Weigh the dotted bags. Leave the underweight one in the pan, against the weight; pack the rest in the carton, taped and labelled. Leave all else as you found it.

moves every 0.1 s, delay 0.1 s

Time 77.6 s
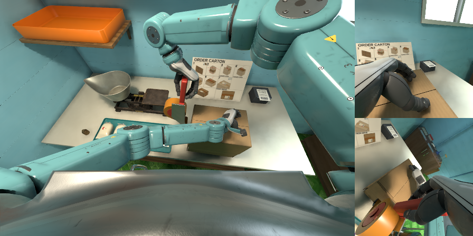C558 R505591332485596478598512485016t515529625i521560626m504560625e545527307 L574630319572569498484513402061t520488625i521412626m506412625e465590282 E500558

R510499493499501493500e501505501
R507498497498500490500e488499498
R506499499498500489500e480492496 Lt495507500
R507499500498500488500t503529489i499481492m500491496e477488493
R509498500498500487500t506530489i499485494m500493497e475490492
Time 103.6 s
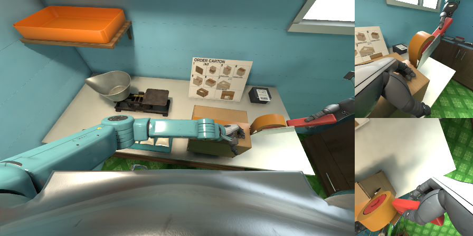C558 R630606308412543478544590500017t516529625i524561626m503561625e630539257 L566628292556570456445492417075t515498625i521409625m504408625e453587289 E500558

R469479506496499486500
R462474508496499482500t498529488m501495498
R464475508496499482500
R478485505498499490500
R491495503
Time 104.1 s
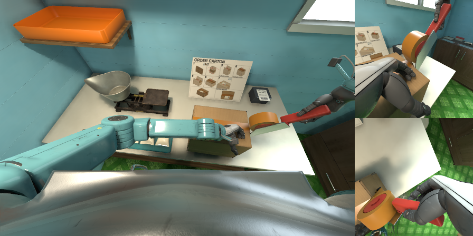C558 R618598310426562475565576495017t516529624i524561626m503561625e632535251 L566628292556570456445492417075t515498625i521409625m504408625e453587289 E500558

R498500501500499503500
Rt496528488m500494498
R502499501501500503500
R522489501505503500500
R544478503508505498500 L498514497
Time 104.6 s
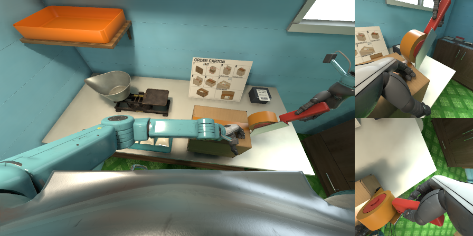C558 R615596310431568474571570494017t516529624i524561626m503561625e632535251 L566628292556570456445492417075t515498625i521409625m504408625e453587289 E500558

R553478516507504500500t498528489i497481492 L497502497
R547485533506501502500 L494487499
R526491548510496498500 L482475505m494498501e485484516
R503495552515492492500t503528489i496483493m501491497 L469466510m501503500
R481499546520489486500 L456468513m505506499
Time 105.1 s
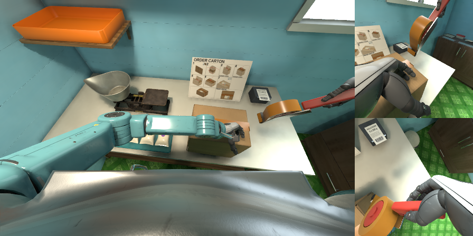C558 R636587322433573487573568502017t510529624i524558626m503563626e629532257 L562622292553571454445488417079t515498625i521409625m497401627e448584292 E500559

R468503540523490481500 L449473515500500501500t500499499i500504500m507496498
R460508540523496478500t504528489i498481492 L446478518502500501500t500493500i500510501m505499499
R455512542522503477500e494496514 L444483520503500501500t500489500i500507500m503505499e445479504
R452515543521510477500 L442490521505500501500t500489500i500505500m501511500e444479499
R455515539519514479500 L441494521507500501500t500497500i500504500m500512500
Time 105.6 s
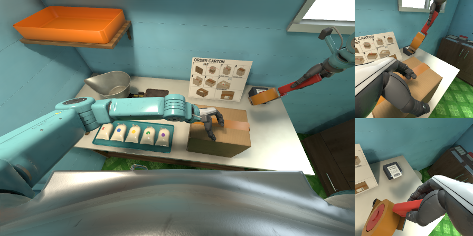C558 R622592347465593512591530529017t509529624i522559626m504563626e628531262 L535609301553573456446489416068t515493625i521417626m504404626e423575298 E500559

R471510523512509488500t507528490 L442497521508499501500t500497500m500512500
R489503508505503497500 L443499521509499501500t500498500i500503500m500500499
L444499519509499501500t501487499i500508499m500500499
R501499499501500501500 L443499519509499502500t500499500i501500500m500504500e456476477
R499498500501500500500 L442500521509499502500t500495499i500504499m500506500
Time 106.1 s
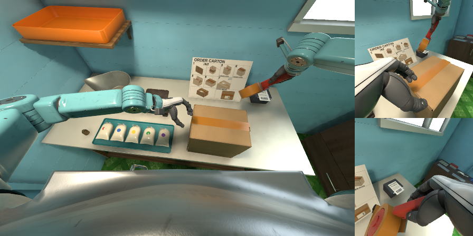C558 R611596358487594532598507520017t509529624i522558626m504563626e622530274 L504607313552579469448501415051t515484624i521422625m504414625e395566289 E500558

Rt509528490m500489497 L442501521508499501500t500505500i500496500
L443501520508499501500
L444499520509499502500
R500499500501500500500 L443500520509498502500
R500499500 L443501521509498501500
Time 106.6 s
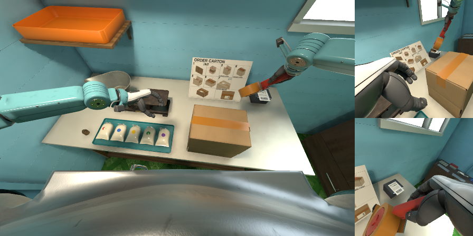C558 R611596358488594532598506520017t510529624i522558626m503563626e622530274 L476607324551584483450513415049t515484624i521421625m504420625e376554275 E500558

L442501521509499501500
L446500519509499502500
Rt509528489m501491496 L467500511
hold
hold
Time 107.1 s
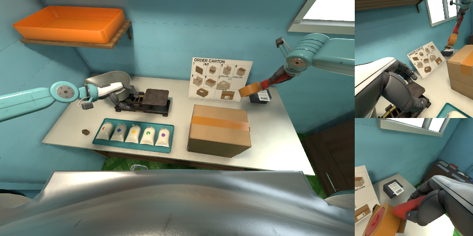C558 R611596358488594532598506520017t511529624i522558626m503563626e622531274 L446607336549587498452526416050t515485624i521421625m504420625e369550263 E500558

L501500500
hold
hold
R499498499
R499497499 L500500500
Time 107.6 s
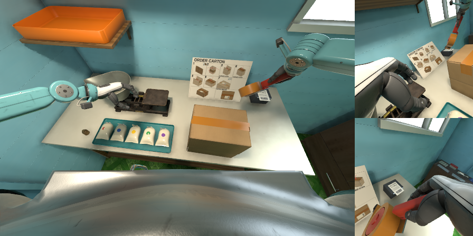C558 R611596358488594532598506520017t512529624i522559626m503562626e622531274 L445607336549587498452525416050t515485624i521421625m504420625e369550263 E500558

hold
hold
hold
B500496499
B499486495
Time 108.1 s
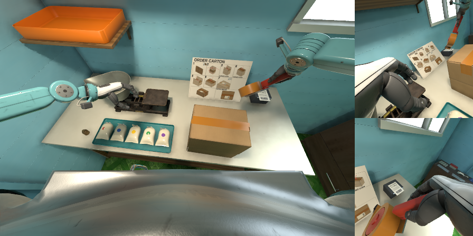C558 R611595358488594532598506520017t512529624i522559626m503562626e622530274 L445607336549587498452525416050t515485624i521421625m504420625e369550263 E500558

L501500499501500500500 B497472490
R504501499 L504499499 B496459485
B495449482
B494445480
B494445480
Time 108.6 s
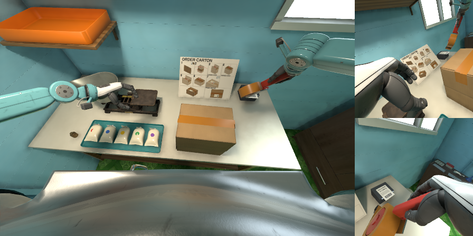C558 R610596358488594532598506520017t512529624i522559626m503562626e622530274 L446607336549587499452526416050t515485624i521421625m504420625e369550262 E500558

B494448481
B495456484
Rt508528490 B497468488
R497497500 B499482494
hold
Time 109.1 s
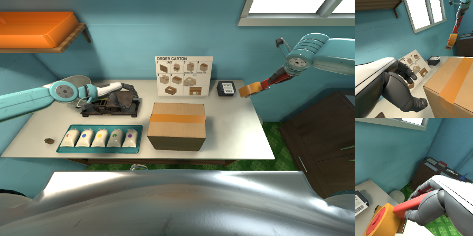C558 R610596358488594532598506520017t513529624i522559626m503562626e620531274 L445607336549587499452526416050t515485624i521421625m504420625e367550263 E500559

hold
hold
hold
hold
hold
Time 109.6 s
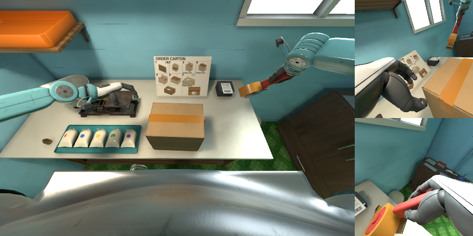C558 R610595358488594532598506520017t514529624i522560626m503562626e622530274 L445607336549587499452526416050t515485624i521421625m504420625e369550262 E500558

hold
hold
hold
hold
R500500500 L500501500
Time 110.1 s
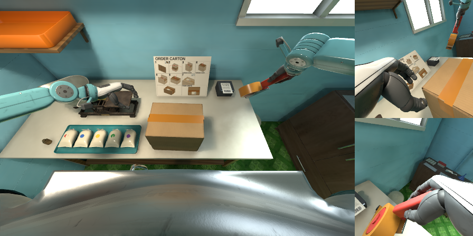C558 R610595358488594532598506520017t514530624i522560626m503562626e622530274 L445607336549587499452526416050t515485624i521421625m504420625e369550262 E500558

R499504500e502515498 L499505500e500510498
R499510500e504529497 L499512500e500521496
R501517499t505527490e504536496 L500518499e500528496
R501522500e503538497 L501522500e500530497
R500527499e502540498 L500527500e501533498
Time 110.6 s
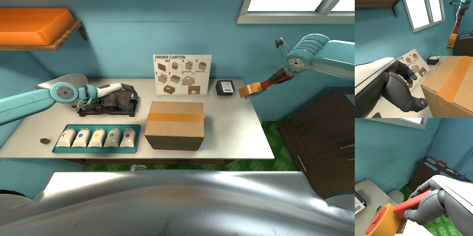C558 R610596358488594532598506520017t514530624i522560626m503562626e623537273 L445608336549587499452526416050t515485624i521421625m504420625e369555261 E500558

R499523499e502535499 L499525500e501530498
R499519500e501530499 L500522500e500526499
R500518500e501529500 L500520500e500524500
R500520499e501529499 L500520500e500524499
R500518500e501526500 L500519500e500522499
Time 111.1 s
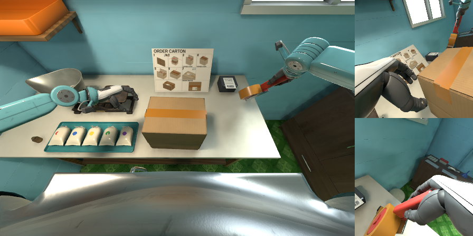C558 R610597356488594532598506520017t514530624i522560626m503562626e624543270 L445609334549587499452526417050t515485624i521421625m504420625e369557258 E500558

R500516500e501524500 L500517499e499521500
R500518499e501527500 L500520499e499523499
R500520499e501530500 L500521500e500525499
R500519500e501529500 L500521500e500525499
R500519500e501529500 L500520500e500525499
